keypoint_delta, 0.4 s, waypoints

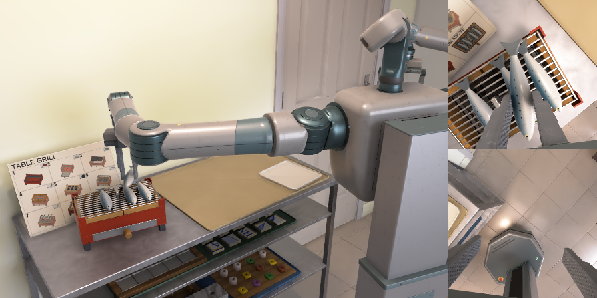R 661 504 1597, 0 100 0, 93 0 -36, 128. L -333 672 1329, 1 100 1, 100 -1 3, 32. Base. Camera 873, 0 40 92, 100 1 0

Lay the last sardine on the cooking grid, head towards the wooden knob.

R500500500 L392511437488501516505500481 B500500500
